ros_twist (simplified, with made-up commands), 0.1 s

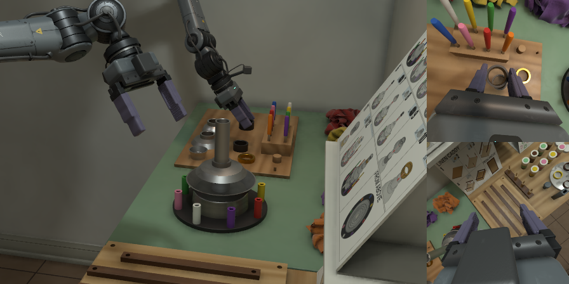R 370 -335 1197, 56 -32 -77, -50 -87 0, 94. L 453 363 945, 61 -2 -80, -4 -100 -1, 45. Camera 635 -1253 1561, -16 91 -39, 98 19 2

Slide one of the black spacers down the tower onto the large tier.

right_twist: {linear: {x: 0.000, y: 0.000, z: 0.000}, angular: {x: 0.00, y: 0.00, z: 0.00}}
right_gripper: {position: 0.094}
left_twist: {linear: {x: -0.070, y: -0.245, z: 0.137}, angular: {x: -0.03, y: 0.01, z: -0.15}}
left_gripper: {position: 0.035}
